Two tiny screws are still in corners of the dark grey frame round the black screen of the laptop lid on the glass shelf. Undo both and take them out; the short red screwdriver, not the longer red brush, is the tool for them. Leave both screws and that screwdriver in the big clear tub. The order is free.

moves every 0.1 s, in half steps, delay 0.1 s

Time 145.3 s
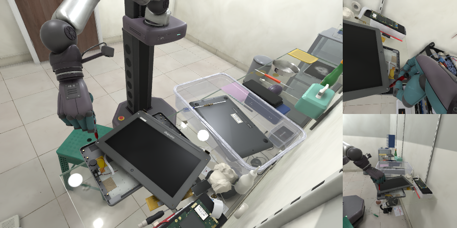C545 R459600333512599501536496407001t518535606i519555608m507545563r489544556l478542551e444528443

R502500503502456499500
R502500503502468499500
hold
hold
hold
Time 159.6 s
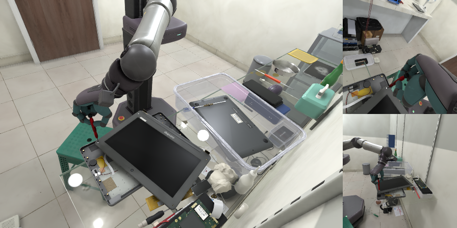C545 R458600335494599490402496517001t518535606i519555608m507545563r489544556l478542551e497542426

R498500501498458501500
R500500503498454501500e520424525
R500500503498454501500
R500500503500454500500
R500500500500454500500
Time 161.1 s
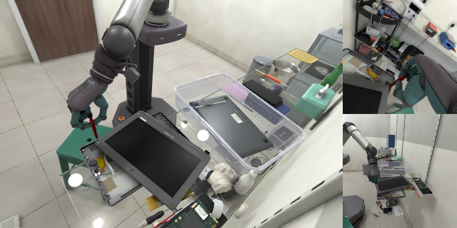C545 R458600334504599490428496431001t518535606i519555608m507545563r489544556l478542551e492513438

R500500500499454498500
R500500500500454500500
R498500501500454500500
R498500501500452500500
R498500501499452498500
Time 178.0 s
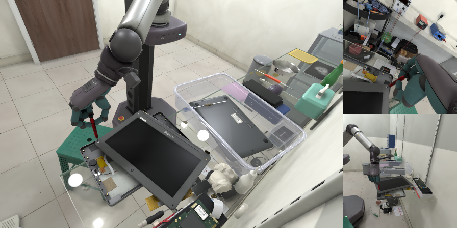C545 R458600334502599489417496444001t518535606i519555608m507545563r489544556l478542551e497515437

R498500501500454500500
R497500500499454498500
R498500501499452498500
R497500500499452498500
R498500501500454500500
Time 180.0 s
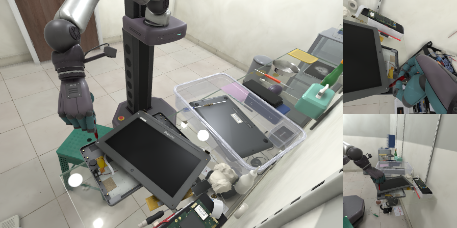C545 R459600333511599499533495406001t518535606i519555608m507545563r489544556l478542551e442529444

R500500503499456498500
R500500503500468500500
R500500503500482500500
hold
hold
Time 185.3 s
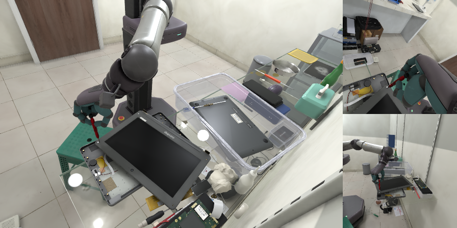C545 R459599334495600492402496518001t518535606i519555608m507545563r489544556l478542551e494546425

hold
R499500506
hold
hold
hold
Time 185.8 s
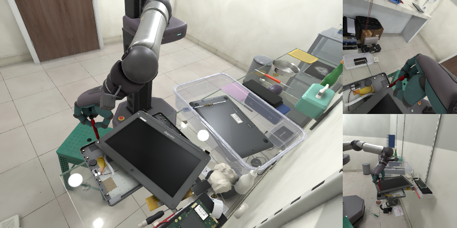C545 R459600334495600492402496518001t518535606i519555608m507545563r489544556l478542551e493547425

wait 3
R500496503
R500494503
R495492506
R492494509
R492496509
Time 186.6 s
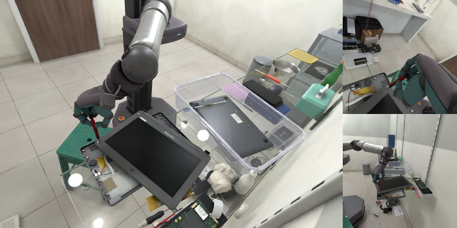C545 R459600334495600492402496518001t518535606i519555608m507545563r489544556l478542551e493547425

R495500506
hold
hold
R501500504
hold
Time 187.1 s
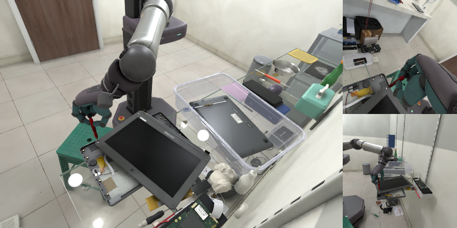C545 R458600335495600492402496518001t518535606i519555608m507545563r489544556l478542551e494545425

hold
hold
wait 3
R500500503500486500500
R498500501500472500500
R500498503500460500500
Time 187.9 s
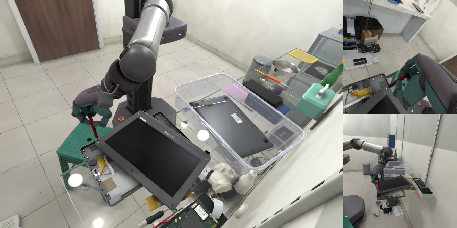C545 R458600335495600492401496517001t518535606i519555608m507545563r489544556l478542551e495543425

R500498503500454500500
R500498503500450500500
R498498501498446501500
R498498501498442501500
R500500500498438501500
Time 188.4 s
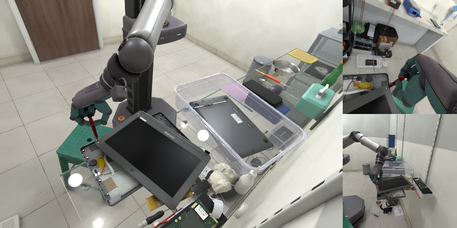C545 R458600334498600491401496485001t518535606i519555608m507545563r489544556l478542551e500527431

R500500500500432500500
R500500500500426500500
R500500500500422500500
R500500500500418500500
R500500500499416498500
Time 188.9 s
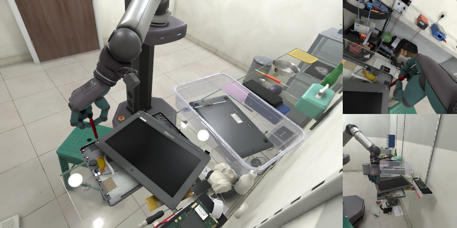C545 R458600334502600491419496441001t518535606i519555608m507545563r489544556l478542551e495515437

R499500498499414498500t502504499i501494497
R499500498497414500500e346494530
R500500497497414500500
R500500497497418500500
R499498498499420498500
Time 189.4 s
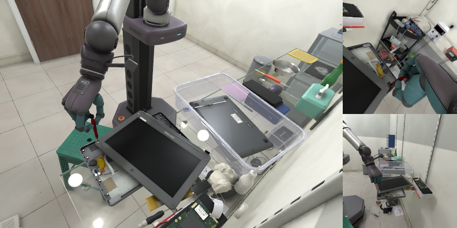C545 R458600333507600494466496406001t520534607i519555608m507545563r489544556l478542551e470510442

R497498500499424498500
R497498500499428498500
R496498501499434498500
R497498502499440498500t499505498
R500498503500446497500
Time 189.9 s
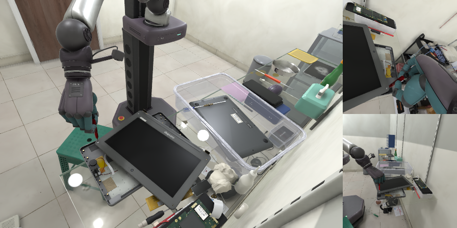C545 R459600332509600497518496402001t520534607i519554608m507545563r489544556l478542551e446523445

R500498503500448497500
R500500503500452497500
R500500503499456498500
R502500503500470500500
R502500503
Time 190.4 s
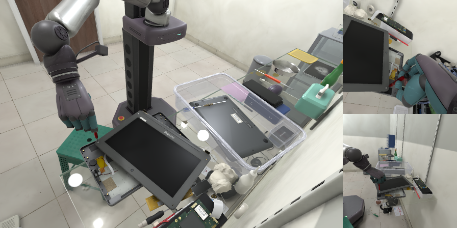C545 R459600332510599501551495414001t519534607i519555608m507545563r489544556l478542551e442536441

R501500504500494500500
hold
hold
hold
R500496503
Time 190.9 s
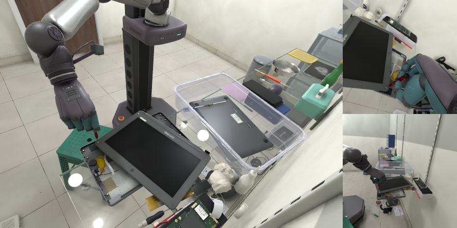C545 R459600333510599501557495418001t519534607i519555608m507545563r489544556l478542551e443539440

R500492503
R501490502
R501490502500504500500
R500490503498526501500
R499494506496552501500
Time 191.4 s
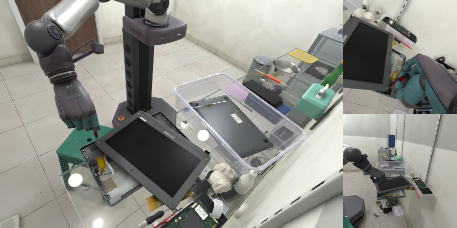C545 R459599332510599501556495418001t519534607i519555608m507545563r489544556l478542551e443538440

R498496507497580502500
R499498508498598501500
R499500508500606500500
R498500507497608500500
R495496506497608500500
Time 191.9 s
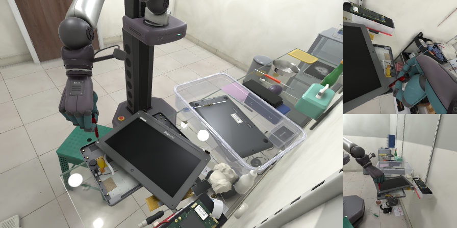C545 R459600333508600496502496400001t518534607i519555608m507545563r489544556l478542551e449519445

R494492505498610501500e698454468
R495490504498612501500e695490465
R497488502500618503500e682528460
R500488503498628504500e658562456
R504488505498632504500
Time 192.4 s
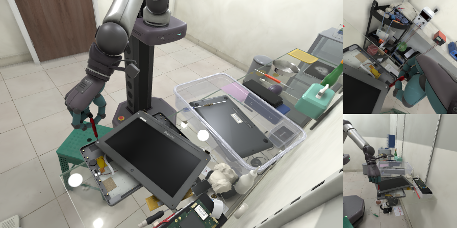C545 R457600334504600492431497427001t518534607i519555608m507545563r489544556l478542551e485510440

R506492505499630506500
R508496504501612504500
R509500505502588503500
R509500505501568502500
R508500507500554500500
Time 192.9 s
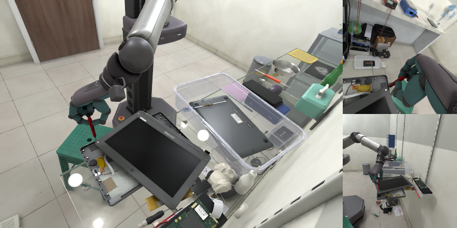C545 R457599334495599491400495497001t518534607i519555608m507545563r489544556l478542551e499530430

R505502506500536500500
R503504508
hold
R502500506
hold
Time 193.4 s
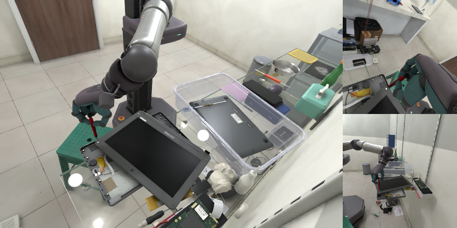C545 R458599334493599493402494517001t518534607i519555608m507545563r489544556l478542551e494546425

hold
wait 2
R501498502
R502500503
hold
R502500503
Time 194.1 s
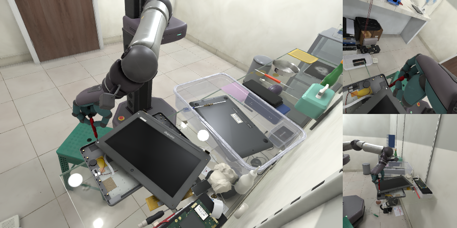C545 R458600334493600493402494517001t518534607i519555608m507545563r489544556l478542551e494547425

Rt500506497i500496497
R500502503
hold
hold
hold
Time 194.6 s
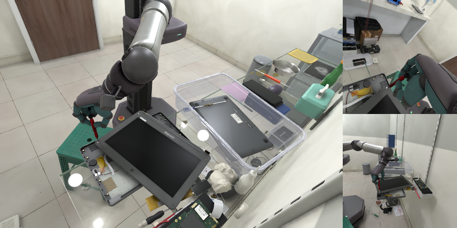C545 R458600334493600493402495517001t518534607i519555608m507545563r489544556l478542551e494547425

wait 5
R501496504
R500494503
hold
hold
hold
R500500503
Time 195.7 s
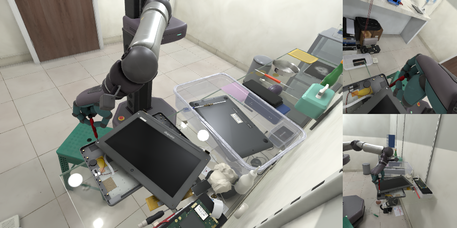C545 R458600334493600493402495517001t518535607i519555608m507545563r489544556l478542551e493548425

hold
hold
R501500504
R501500504
hold
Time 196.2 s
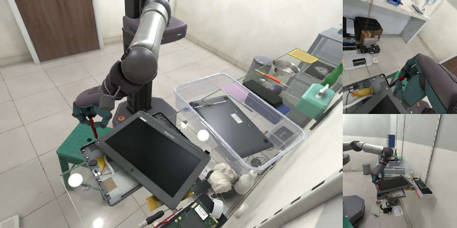C545 R458600334493600493402495517001t518535607i519555608m507545563r489544556l478542551e493548425

hold
hold
R500498503500488500500
R500498503500476500500
R500498503500462500500
R501498504500456500500
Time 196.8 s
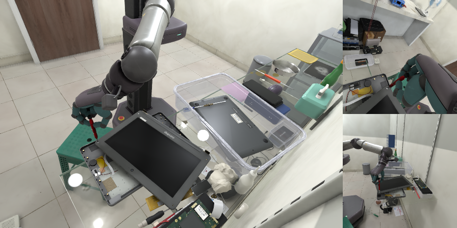C545 R458600334494600492401495510001t518535606i519555608m507545563r489544556l478542551e495543425

R501498504500450500500
R501498504500446500500
R501498502500442500500
R501498502500438500500
R501498502500432500500
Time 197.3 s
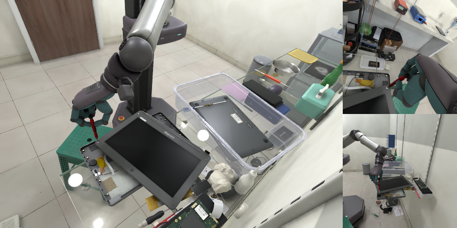C545 R458600334497600491404495474001t518535606i519555608m507545563r489544556l478542551e501526432

R500498503498428501500
R501498502497422500500
R501500502499418498500
R500500500499416498500
R500500500500414500500
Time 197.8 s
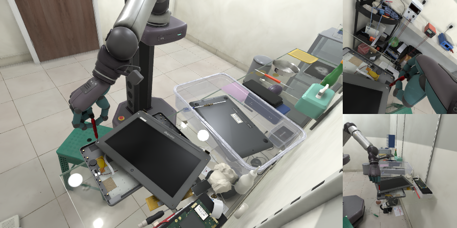C545 R458600334502600491430495429001t518535606i519555607m507545563r489544556l478542551e494513438

R500500500498414501500
R500500500497414500500
R498498501499418498500e326532531
R498498501499420498500
R497496500499424498500
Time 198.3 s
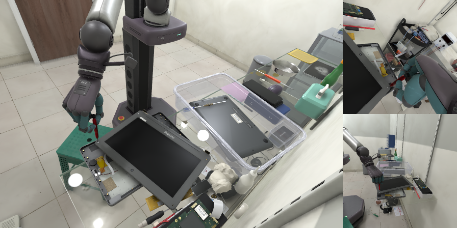C545 R459601333506600494481495402001t518535606i519556607m507545563r489544556l478542551e466511443

R496496501499428498500
R496496501498434497500
R495496504499438498500
R497498502499444498500
R500498503499448498500
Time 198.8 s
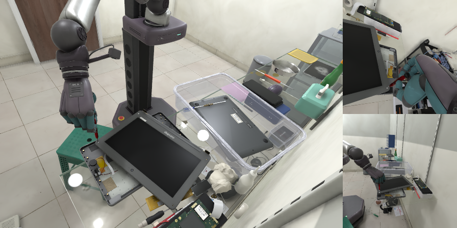C545 R459600333509600497529495404001t518535606i519556608m507545563r489544556l478542551e443525445

R500498503499452498500
R500498503499456498500
R500498503500468500500
hold
R501496504
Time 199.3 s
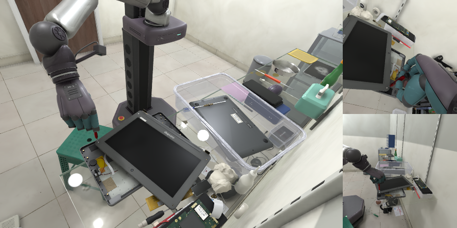C545 R459600333510600499556494417001t518535606i519556608m507545563r489544556l478542551e441537442

R500494503
R500490503
R500490503500502500500
R501492504500524500500
R501496504502550499500
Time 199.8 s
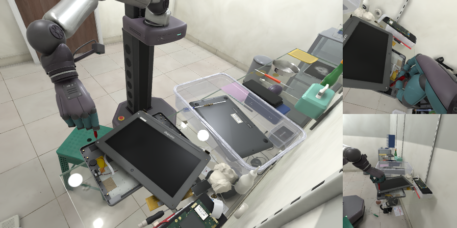C545 R459599333510600500556494418001t518535606i519556608m507545563r489544556l478542551e441537441

R498496504502578499500
R498498504500594500500
R499500506500604500500
R499500506498608501500
R496496505497610500500
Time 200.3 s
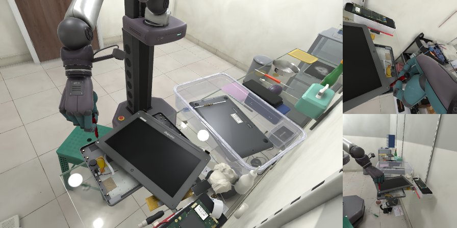C545 R459600333509600497504496400001t518535606i519556608m507545563r489544556l478542551e447520445

R495492504498610501500
R495488504497612502500
R497488502497616502500e683520462
R498486501498626504500
R501488502498632504500
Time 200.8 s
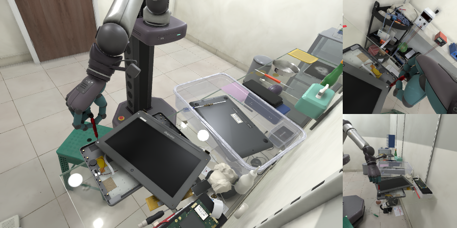C545 R458600334504600491433496426001t518535606i519556608m507545563r489544556l478542551e484510440

R504492502500630503500
R508496504501616504500
R509498505501592502500
R508500507501570502500
R506500508501556502500
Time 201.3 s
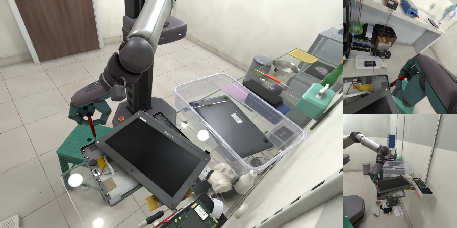C545 R457599334495599491400495497001t518535606i519556608m507545563r489544556l478542551e499530430

R503504508503538500500
hold
R502504506
hold
hold
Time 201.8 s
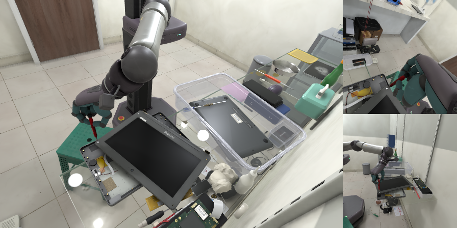C545 R458599334493600493402494518001t518535606i519556608m507545563r489544556l478542551e493548425

hold
hold
R504498502
R506500501
R506502501
hold
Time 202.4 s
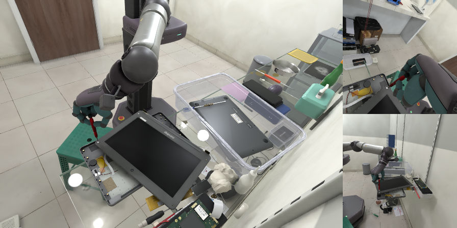C545 R458600334493600493402495517001t518535606i519556608m507545563r489544556l478542551e492550424

R502500503
R501500504
R501500504
hold
hold
hold
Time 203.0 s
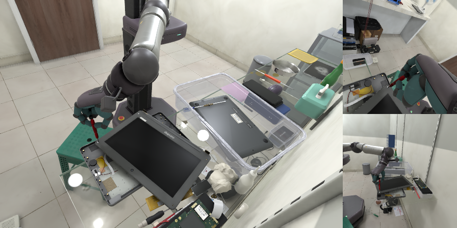C545 R459600334493600493402495517001t518535606i519556608m507545563r489544556l478542551e492552424

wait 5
R500500503
hold
hold
hold
hold
R501496504
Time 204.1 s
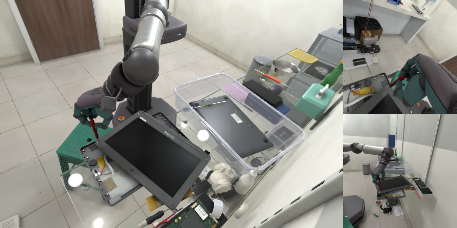C545 R459600334493600493402495517001t518535606i519556608m507545563r489544556l478542551e491553424

R501494504
R499492506
R498494504
hold
R498500504
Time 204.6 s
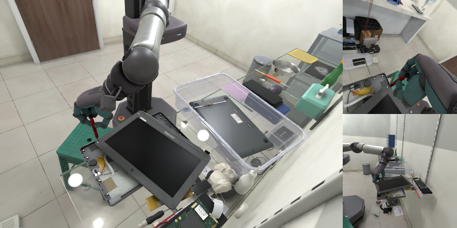C545 R459600334493600493402495517001t518535606i519556608m507545563r489544556l478542551e491552424

hold
hold
R501500504
hold
hold
